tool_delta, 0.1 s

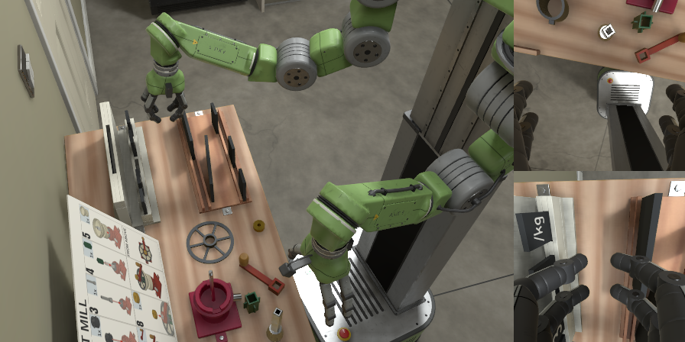R -222 1016 943, -14 99 -4, 95 15 29, 22, tips 18 -19 147, 18 19 147, -18 19 147, -18 -19 147. L 138 924 424, 0 100 0, -43 0 90, 126, tips 18 74 147, 18 -74 147, -18 -74 147, -18 74 147. Base. Camera 2009, 2 80 60, 100 -2 0

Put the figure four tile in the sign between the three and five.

R506553495493499499499t500500500i500500500m500499500r500500500 L500500500 B500500500
